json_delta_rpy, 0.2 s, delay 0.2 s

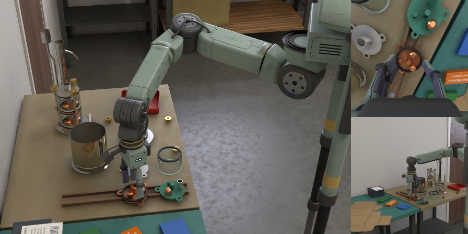R 641 281 50, 0 0 -100, -64 77 0, 64. Base. Camera 267 1300 1026, 20 -80 -57, -97 -24 0

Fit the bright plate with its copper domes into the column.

{"arm": {"grip": 0.13}}
